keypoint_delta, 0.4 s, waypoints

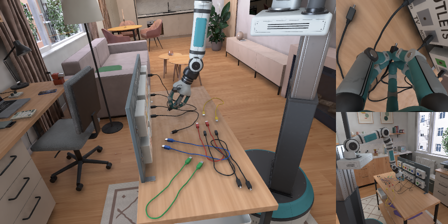R -16 508 987, -50 86 1, -8 -5 100, 10, tips 0 -13 146, 11 -4 145, 7 10 145, -7 12 146, -12 -6 146. Base. Camera 1410, -4 48 87, 100 9 0

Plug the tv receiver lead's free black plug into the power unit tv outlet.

R488506491471481511484489491t500501499i498501499m499499499r501496498l503502498
